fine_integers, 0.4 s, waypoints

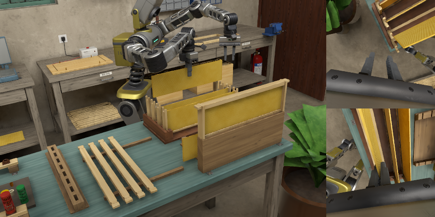R 338 -171 269, 0 0 -100, 71 -70 0, 3. L 525 25 302, 0 0 -100, -100 -9 0, 30. Base. Camera 682 -1690 801, -28 86 -42, 96 28 -6
33816,-17053,26890,28962,12048,-5,252,52474,2491,30166,-23182,21167,71,3033,0,0,0

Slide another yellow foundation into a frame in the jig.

33648,-16868,17575,29009,12072,-32,0,52487,2462,30177,-23182,21165,66,3033,-3,-10,-3
